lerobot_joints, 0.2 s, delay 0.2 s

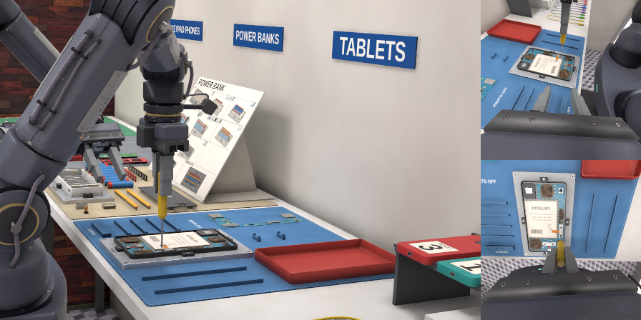R joints -6 29 42 106 -35 72 -124, 358 -21 988, 1 0 -100, 12 -99 0, 15. L joints 9 2 -18 128 36 62 51, 316 186 972, 15 -76 -63, -98 -19 0, 40. Torso joints 471. Base. Camera -86 -1355 1301, 40 90 -18, 92 -40 4
{"right_j1.pos": -6.1, "right_j2.pos": 28.7, "right_j3.pos": 42.1, "right_j4.pos": 105.5, "right_j5.pos": -34.6, "right_j6.pos": 72.0, "right_j7.pos": -123.6, "right_grip.pos": 14, "left_j1.pos": 9.1, "left_j2.pos": 1.5, "left_j3.pos": -18.3, "left_j4.pos": 128.2, "left_j5.pos": 36.0, "left_j6.pos": 62.1, "left_j7.pos": 51.1, "left_grip.pos": 36, "t1.pos": 470.7, "forward.pos": 0.0, "left.pos": 0.0, "turn_left.pos": 0.0}

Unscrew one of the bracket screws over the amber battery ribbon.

{"right_j1.pos": -14.9, "right_j2.pos": 26.3, "right_j3.pos": 30.3, "right_j4.pos": 104.8, "right_j5.pos": -29.6, "right_j6.pos": 69.9, "right_j7.pos": -73.5, "right_grip.pos": 0, "left_j1.pos": 9.1, "left_j2.pos": 1.6, "left_j3.pos": -18.3, "left_j4.pos": 128.2, "left_j5.pos": 36.0, "left_j6.pos": 62.1, "left_j7.pos": 51.0, "left_grip.pos": 36, "t1.pos": 470.7, "forward.pos": -0.1, "left.pos": 0.1, "turn_left.pos": 0.0}
